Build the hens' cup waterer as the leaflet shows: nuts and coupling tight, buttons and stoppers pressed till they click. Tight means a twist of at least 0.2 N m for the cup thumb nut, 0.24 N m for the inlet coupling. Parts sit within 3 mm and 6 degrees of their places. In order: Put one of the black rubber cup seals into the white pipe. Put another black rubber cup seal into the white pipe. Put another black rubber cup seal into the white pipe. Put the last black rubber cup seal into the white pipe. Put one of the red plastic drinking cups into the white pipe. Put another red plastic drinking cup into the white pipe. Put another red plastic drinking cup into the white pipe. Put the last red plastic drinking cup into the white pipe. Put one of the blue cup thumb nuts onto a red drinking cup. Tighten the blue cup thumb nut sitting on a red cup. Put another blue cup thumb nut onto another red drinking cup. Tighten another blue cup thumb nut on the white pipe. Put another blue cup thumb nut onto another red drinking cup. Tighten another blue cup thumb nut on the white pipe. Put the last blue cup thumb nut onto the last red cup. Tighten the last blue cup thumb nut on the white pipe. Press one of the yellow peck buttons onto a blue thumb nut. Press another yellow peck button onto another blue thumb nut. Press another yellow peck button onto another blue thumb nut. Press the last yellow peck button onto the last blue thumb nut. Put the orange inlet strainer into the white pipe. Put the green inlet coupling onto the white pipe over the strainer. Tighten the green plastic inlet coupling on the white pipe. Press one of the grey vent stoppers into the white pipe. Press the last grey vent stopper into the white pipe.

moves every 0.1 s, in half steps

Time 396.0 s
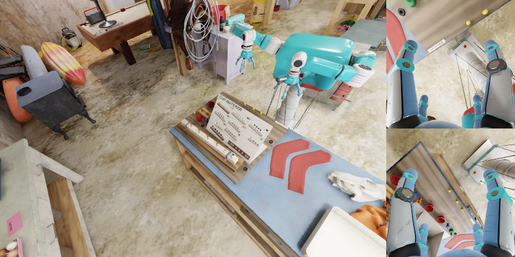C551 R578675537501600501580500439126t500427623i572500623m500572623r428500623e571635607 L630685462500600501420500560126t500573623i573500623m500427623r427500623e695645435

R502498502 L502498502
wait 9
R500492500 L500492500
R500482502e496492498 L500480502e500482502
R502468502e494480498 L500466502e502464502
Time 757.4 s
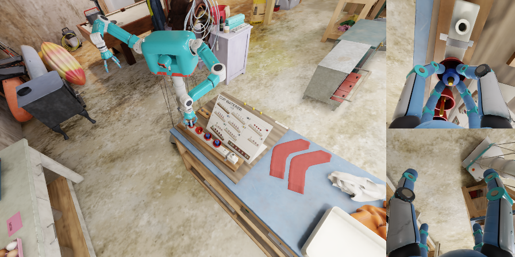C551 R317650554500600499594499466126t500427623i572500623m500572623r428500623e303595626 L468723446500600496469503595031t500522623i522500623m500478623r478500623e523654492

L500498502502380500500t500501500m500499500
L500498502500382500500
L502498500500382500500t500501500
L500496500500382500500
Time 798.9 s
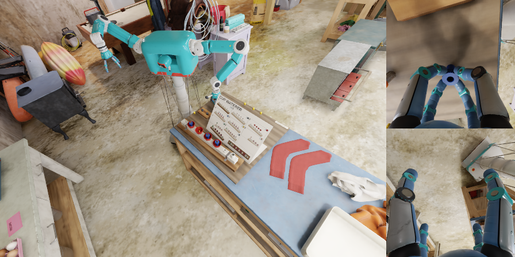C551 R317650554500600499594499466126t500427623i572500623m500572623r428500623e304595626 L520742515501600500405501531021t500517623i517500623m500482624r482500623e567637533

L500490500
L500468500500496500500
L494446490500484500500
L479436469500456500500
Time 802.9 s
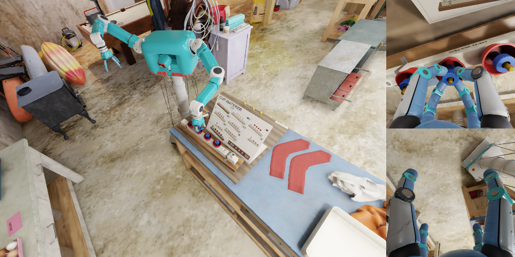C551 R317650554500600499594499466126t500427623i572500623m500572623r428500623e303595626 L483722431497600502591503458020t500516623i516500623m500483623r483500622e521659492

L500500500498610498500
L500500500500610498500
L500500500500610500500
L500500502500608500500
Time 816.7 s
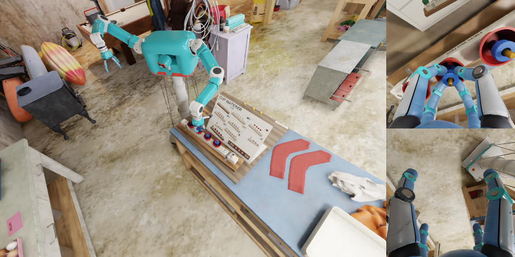C551 R317650554500600499594499466126t500427623i572500623m500572623r428500623e303595626 L483723431498600502576503436021t500517622i517500623m500482623r483500623e520659492

L502496500500610500500t500491496i483500492
L500498500500610500500t500490495i482500491m500517491r516500491
L502498502498608500500t500489494i480500489m500519490r518500490
L502496502498608500500t500487493i478500487m500521488r520500488
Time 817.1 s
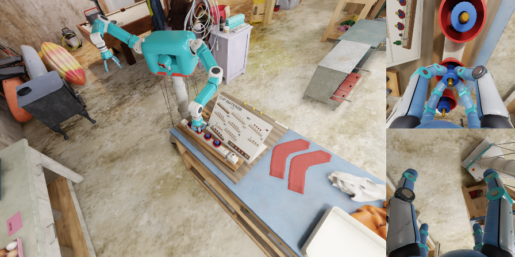C551 R317650554500600499594499466126t500427623i572500623m500572623r428500623e303595626 L483723431500600503504503400021t500517622i517500623m500483622r483500622e518658491

L502496502500610500500t500488494i480500489m500518490r518500490
L502496502498610500500t500487493i478500488m500520489r520500489
L502496502498608500500t500486492i477500487m500521488r521500488
L502496502498608498500
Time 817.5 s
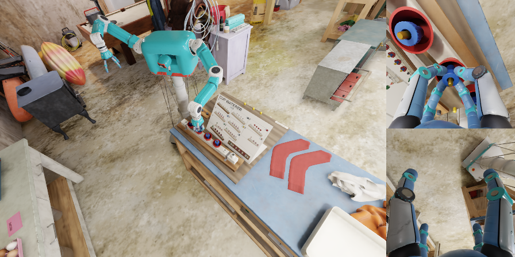C551 R317650554500600499594499466126t500427623i572500623m500572623r428500623e303595626 L483723431502600502430503429020t500517622i516500623m500483622r483500622e519657491

L502496502498610498500
L502496502500610500500t500486493
L502496502500608500500
L504496502500608500500
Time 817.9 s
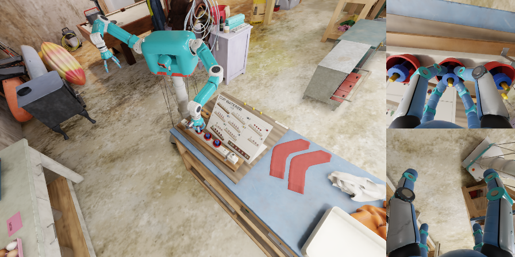C551 R317650554500600499594499466126t500427623i572500623m500572623r428500623e304595626 L483723431503600500400503504020t500517622i517500623m500483622r483500622e520656491

L504496500498610500500
L502496500498610500500
L502496500498608500500
L504496500500608498500
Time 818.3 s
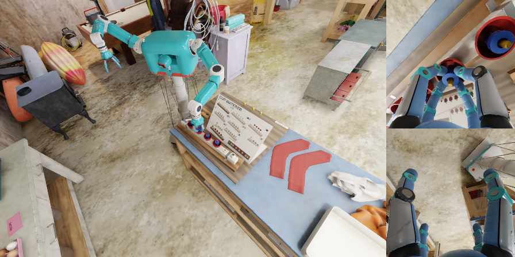C551 R317650554500600499594499466126t500427623i572500623m500572623r428500623e304595626 L483723431501600497435503576020t500517622i517500623m500483622r483500622e521655491

L504496500500608498500
L502496500498610500500
L502496500498608500500
L502496500500602500500
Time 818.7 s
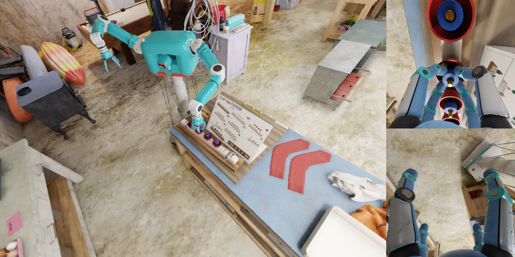C551 R317650554500600499594499466126t500427623i572500623m500572623r428500623e304595626 L483723431499600497512503599020t500517622i517500623m500483622r483500622e522654492

L502496500500564500500
hold
hold
hold
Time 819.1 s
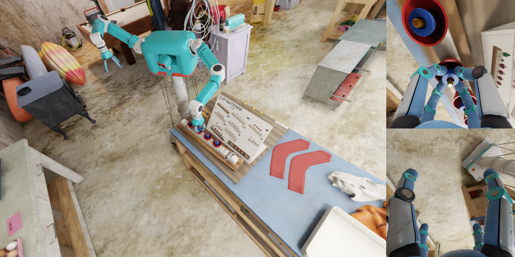C551 R317650554500600499594499466126t500427623i572500623m500572623r428500623e303595626 L483723431498600498540503592020t500517622i517500623m500483622r483500622e522654492

L502496500500496500500t500493497i488500495m500511495r511500495
L502496500500490500500t500501500i499500500m500501500r501500500
L502496500500476500500t500502500i501500500m500499500r499500500
L502498500500456500500t500503500i502500500m500497500r497500500
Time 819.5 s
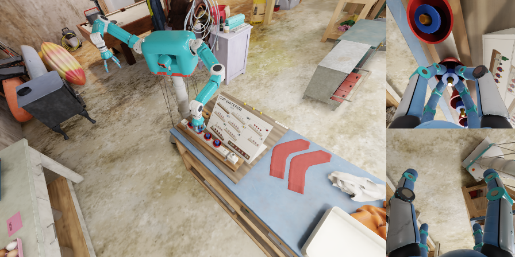C551 R317650554500600499594499466126t500427623i572500623m500572623r428500623e303595626 L483723431499600497527503596024t500519623i519500624m500482623r482500623e522654492

L500498500500424500500t500503499i503500499m500496499r496500499
L500498502500396500500t500503500r496500500
L500498502500384500500t500502500i502500499m500498500
L500498502500384502500
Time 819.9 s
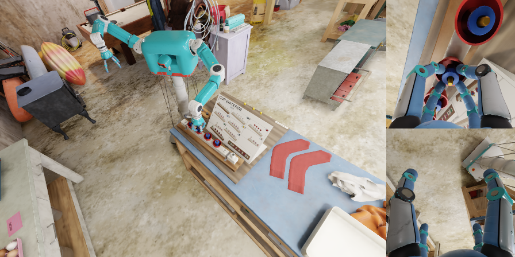C551 R317650554500600499594499466126t500427623i572500623m500572623r428500623e303595626 L483723431501600497452503588030t500522623i522500623m500478622r479500622e522654491

L498496502500382502500i502500500m500499500
L500498502500382500500t500501500m500499500r499500500
L500498500500382500500
L500496500502382502500m500499501r498500501
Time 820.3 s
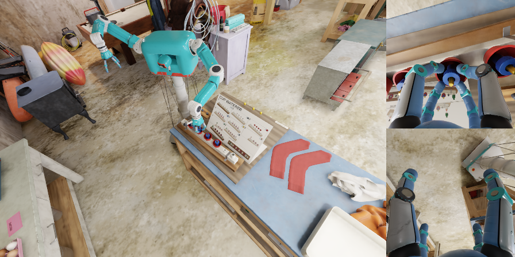C551 R317650554500600499594499466126t500427623i572500623m500572623r428500623e303595626 L483723431503600499402503518032t500523623i523500623m500478622r478500622e520655491

L500496502502382502500m500499501
L500498502500380500500
L500498502500382500500e494510498
L500498500500382500500
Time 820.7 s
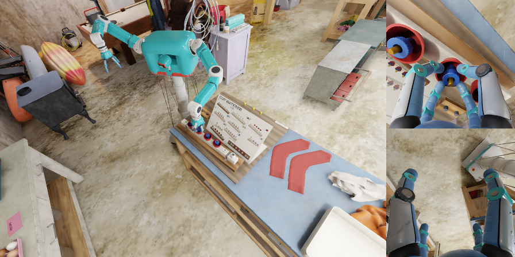C551 R317650554500600499594499466126t500427623i572500623m500572623r428500623e303595626 L483723431502600502425503434033t500523623i523500623m500477623r477500623e519656491

L502498500500382500500
L500496502500382500500
L500496502502382502500
L500496502502382502500
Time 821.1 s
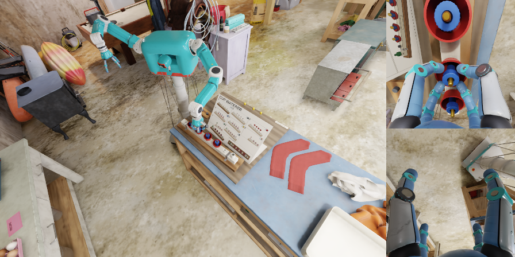C551 R317650554500600499594499466126t500427623i572500623m500572623r428500623e303595626 L483723431500600503494503400033t500523623i523500623m500477623r477500623e518657491

L502498502500382500500
L502498500500382500500
L500498500502382500500
L500496502502382500500
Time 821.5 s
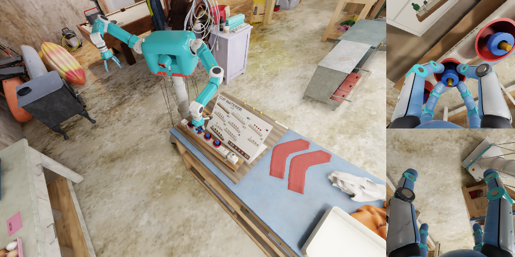C551 R317650554500600499594499466126t500427623i572500623m500572623r428500623e303595626 L483723431498600503581503441033t500523623i523500623m500477623r477500623e519658491

L500496502500382500500t500501501e508512506
L502496502500382500500
L502498502502380502500
L500498502500390502500
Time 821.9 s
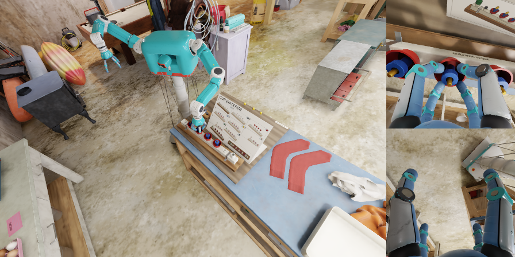C551 R317650554500600499594499466126t500427623i572500623m500572623r428500623e303595626 L483723431496600500596504526034t500524623i523500623m500477623r477500623e521660493

L500498502500432500500
hold
L500496500500496500500
hold
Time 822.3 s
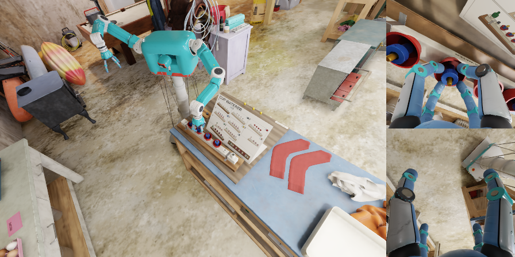C551 R317650554500600499594499466126t500427623i572500623m500572623r428500623e304595626 L483723431497600499589503545034t500523623i523500623m500477623r477500623e522661493

L500498502
hold
Lt500497500i499500500m500502500r502500500
L500498502500502500500t500494500i495500500m500505500r505500500
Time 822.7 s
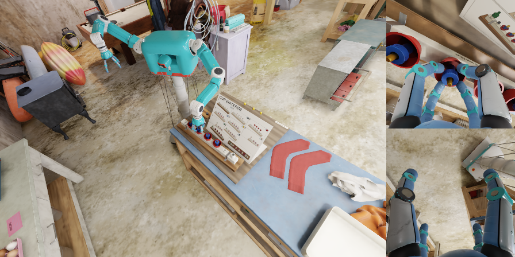C551 R317650554500600499594499466126t500427623i572500623m500572623r428500623e304595626 L483723431497600499589503545032t500522624i523500623m500477623r477500623e522661493

L500498502500506500500m500505500r506500500
L500496500500520500500t500494500i495500500m500505500r506500500
L500496500500536500500t500495500i495500500m500506500r506500500
L500498500500558500500t500497499i497500499m500503499r503500499
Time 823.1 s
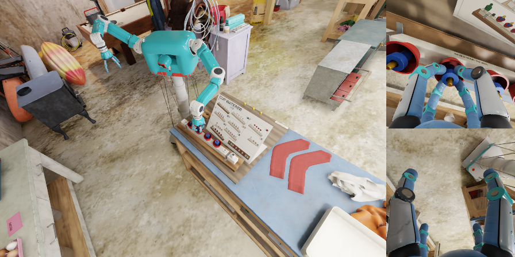C551 R317650554500600499594499466126t500427623i572500623m500572623r428500623e303595626 L483723431497600500595503531024t500518624i519500624m500481624r482500624e521660493

L500498500500584500500t500491495i488500494m500511494r511500494
L500498502498598500500t500488493i484500491m500516491r515500491
L500498502498600500500
L500496502498602500500r515500492
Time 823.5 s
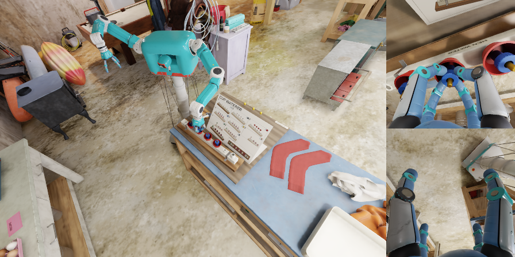C551 R317650554500600499594500466126t500427623i572500623m500572623r428500623e303595626 L483724431497600502589503455021t500516623i517500622m500482623r483500623e520659492

L500494502498602498500
L500496502500602498500
L502496502500602500500
L502496502498602500500
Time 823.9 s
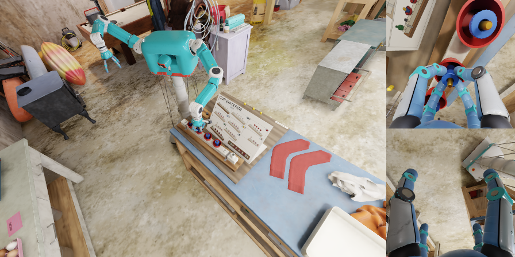C551 R317650554500600499594499466126t500427623i572500623m500572623r428500623e303595626 L483724431499600503532503405021t500516623i517500622m500482623r483500623e519658491

L502496502498602500500t500488494i484500492m500517491r516500492
L502496502500600500500t500486493i482500491m500519490r519500490
L502496502500600500500t500485491i480500489m500521488r521500488
L502496502498602498500m500522488
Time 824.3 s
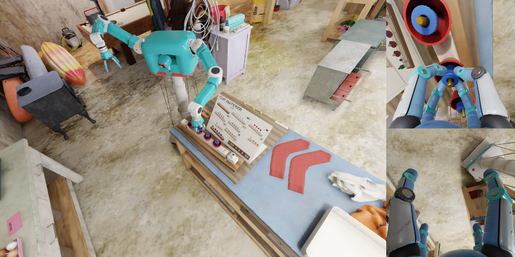C551 R317650554500600499594499466126t500427623i572500623m500572623r428500623e303595626 L483724431501600503457504410020t500516623i517500622m500483623r484500622e518657491

L502496502498602498500
L504494502498602500500m500521488
L504494502498600500500
L504496500500588500500
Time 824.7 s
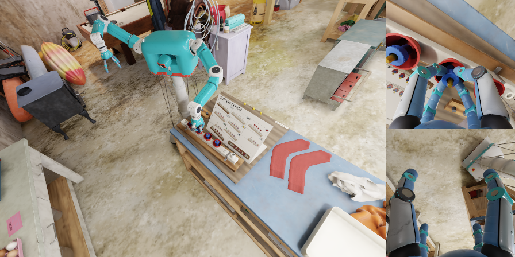C551 R317650554500600500594499466126t500427623i572500623m500572623r428500623e303595626 L483724431503600501407503463020t500516623i517500622m500483622r484500622e519656491

L504494500500570500500
L504494500498558500500
L504494500498554500500
L504494500498556500500
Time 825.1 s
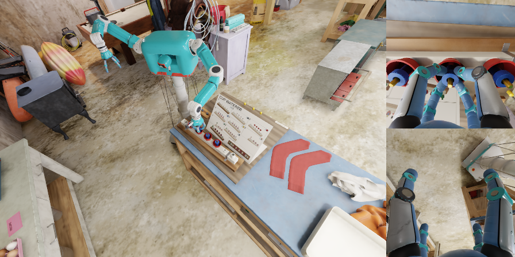C551 R317650554500600499594499466126t500427623i572500623m500572623r428500623e304595626 L483724431503600500400503507020t500517623i517500622m500483622r484500622e519656491

L504494500498556500500
L504494500500544500500
L502494500500530498500
L502494500498522498500
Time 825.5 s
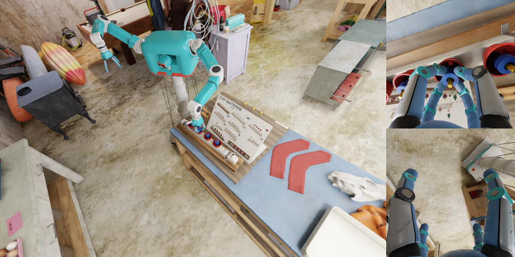C551 R317650554500600499594499466126t500427623i572500623m500572623r428500623e304595626 L483724431503600499407503535021t500517623i517500622m500483622r484500622e520655491

L502494500498520500500
L504494500500520500500
L500498502500496500500
hold
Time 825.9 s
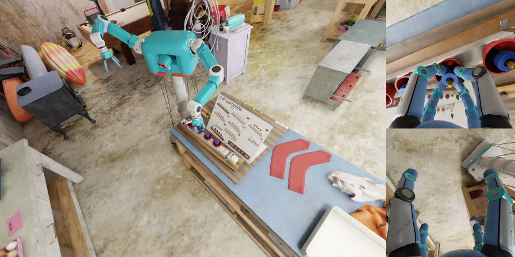C551 R317650554500600499594499466126t500427623i572500623m500572623r428500623e304595626 L483724431503600499408503540021t500517623i518500623m500483622r484500622e520655491

Lt500484492i479501488
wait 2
Lt500488494i484501492m500516492r516501492
Lt500496498i494500498m500506498r506500498
Lt500501500i501500500m500499500r499500500
Lt500502500i502500500m500498500r498500500
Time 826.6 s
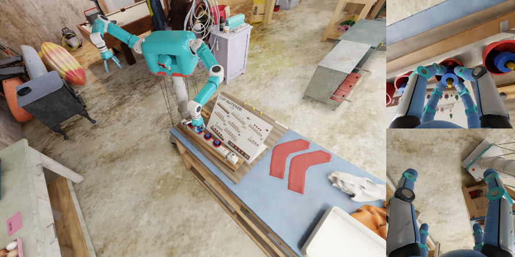C551 R317650554500600499594499466126t500427623i572500623m500572623r428500623e303595626 L483724431503600499407503538022t500517623i519500623m500482623r483500623e520655491

L502498502500502500500t500503500i503500500m500497500r497500500
Lt500504500i504500500m500496500r496500500
Lt500507500i507500500m500494500r493500500
L500496500i505500500
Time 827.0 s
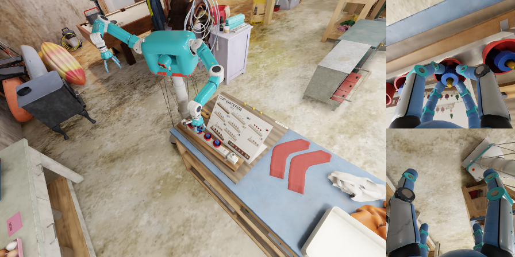C551 R317650554500600499594499466126t500427623i572500623m500572623r428500623e303595626 L483724431503600499408503539030t500521623i523500623m500478623r479500623e520655491

Lt500505500m500496500r495500500
Lt500504500
L498494502t500504501
L498472502t500504501
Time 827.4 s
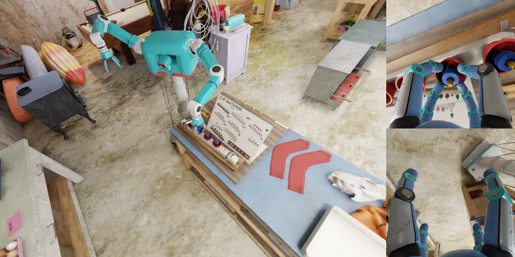C551 R317650554500600499594499466126t500427623i572500623m500572623r428500623e303595626 L483723431503600499408503539038t500525622i526500623m500474623r475500623e520655491

L500446504
L500422512500498500500t500499500
L497416524500496500500
L492442548500492500500
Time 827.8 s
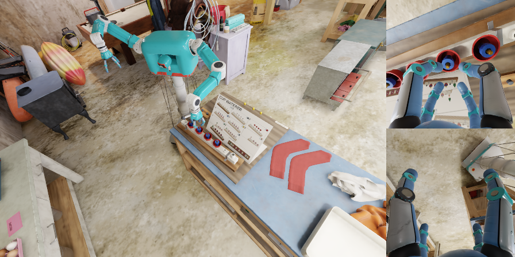C551 R317650554500600499594499466126t500427623i572500623m500572623r428500623e304595626 L482711433503600498407503538040t500527623i526500623m500474623r474500623e524648492

L487476573500488500500
L490510590500486500500
L498530596500486502500
L518536597502488502500
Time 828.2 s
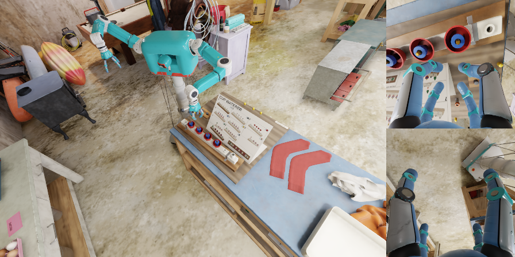C551 R317650554500600500594499466126t500427623i572500623m500572623r428500623e304595626 L480710452503600498404503528039t500526623i526500623m500474623r474500623e535647497

L538534593502488502500
L556530588500488502500
L565526581500486500500
L573524577502486500500
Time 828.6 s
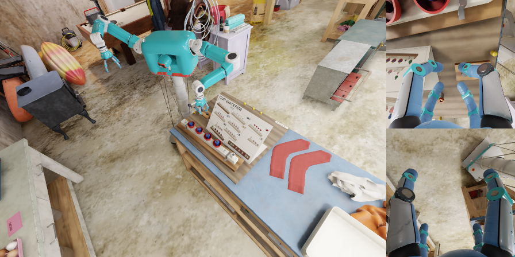C551 R317650554500600500594499466126t500427623i572500623m500572623r428500623e304595626 L491717471502600498402503519039t500526623i526500623m500474623r474500623e550645508

L575524573502488502500
L577522571502488502500
L577522571500488500500
L579522573500486500500
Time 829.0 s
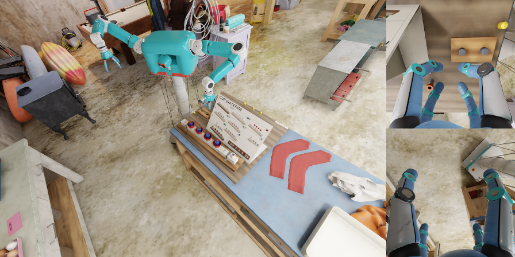C551 R317650554500600500594500466126t500427623i572500623m500572623r428500623e304595626 L508722487502600499400502509039t500526623i526500623m500474623r474500623e561636523

L579522571500486502500
L583522567500488502500
L585520563502488500500
L588520554502488500500
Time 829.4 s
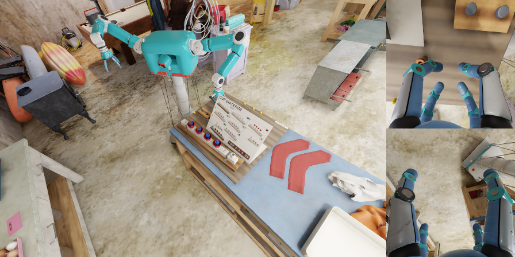C551 R317650554500600499594500466126t500427623i572500623m500572623r428500623e304595626 L526727502501600499400501499039t500526623i526500623m500474623r474500623e566623536

L594518544500488500500
L600516536500486502500
L603516530500486502500
L605514520500488500500
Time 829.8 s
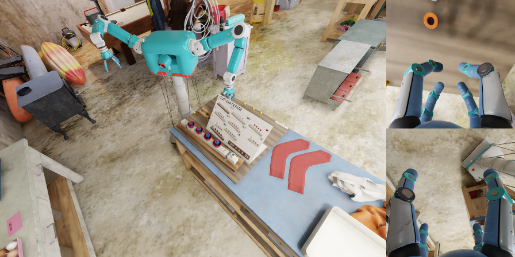C551 R317650554500600499594499466126t500427623i572500623m500572623r428500623e303595626 L548731510500600500401500489039t500526623i526500623m500474623r474500623e565615543

L607512512500488500500
L604512506500488500500
L600510504500492500500
L582508503500496500500
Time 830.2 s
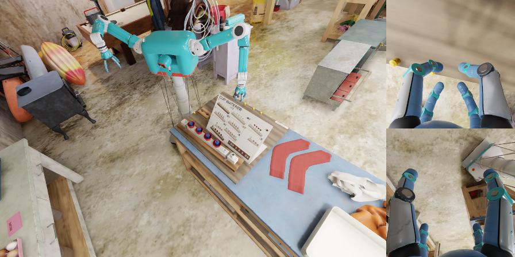C551 R317650554500600499594499466126t500427623i572500623m500572623r428500623e303595626 L571734512500600500402500481039t500526623i526500623m500474623r474500623e565615543

L556504502
L528500501
L510498502
hold
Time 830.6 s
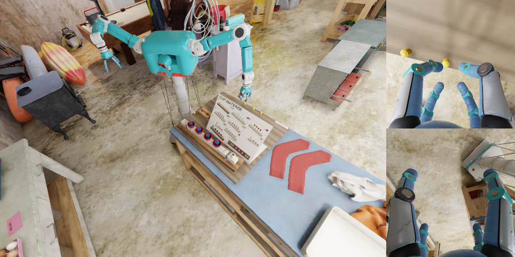C551 R317650554500600499594499466126t500427623i572500623m500572623r428500623e303595626 L579735512500600499402500481039t500526623i526500623m500474623r474500623e566617543

hold
hold
L498498500
L502506498t500496500i496500500m500505500r504500500
L508520494
